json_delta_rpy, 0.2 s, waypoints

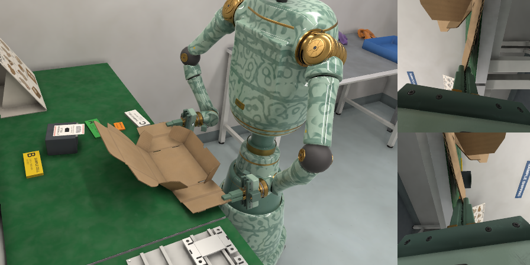R 320 -257 29, 100 -2 -1, 2 19 98, 2. L 331 245 29, 100 -3 -2, -1 21 -98, 2. Base. Camera 895 988 880, -43 -73 -54, -88 46 7

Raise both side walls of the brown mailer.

{"right": {"position": {"x": 5.1, "y": 11.0, "z": 30.5}, "rotation": {"roll": -13.6, "pitch": -0.6, "yaw": 0.6}, "grip": 0.00}, "left": {"position": {"x": 3.8, "y": -10.1, "z": 28.6}, "rotation": {"roll": 12.7, "pitch": -0.6, "yaw": -0.6}, "grip": 0.00}, "base": {"forward": -0.1, "left": 0.0, "turn_left": 0.0}}
